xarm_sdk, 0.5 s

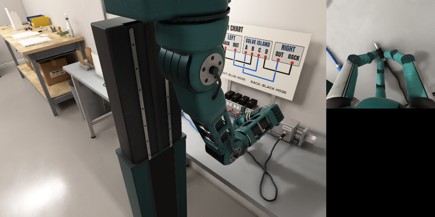R -30 397 877, -22 7 -97, 95 22 -20, 14, tips 0 -15 153, 15 9 153, -11 7 152. Base. Camera 382 -292 1575, -68 48 -55, 61 79 -7
arm.set_servo_cartesian([-29.6, 397.4, 876.6, -168.6, -6.6, 101.9])
arm.set_gripper_position(82)
arm.move_thumb(0.0, -15.3, 153.4)
arm.move_index(15.5, 8.9, 153.0)
arm.move_middle(-11.4, 6.6, 151.5)
base.move(0.0, 0.0, 0.0)

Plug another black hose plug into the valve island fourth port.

arm.set_servo_cartesian([-29.8, 396.6, 872.0, -168.5, -6.3, 101.8])
arm.set_gripper_position(182)
arm.move_thumb(0.0, 18.8, 131.3)
arm.move_index(-23.3, -13.5, 119.4)
arm.move_middle(21.9, -12.9, 122.1)
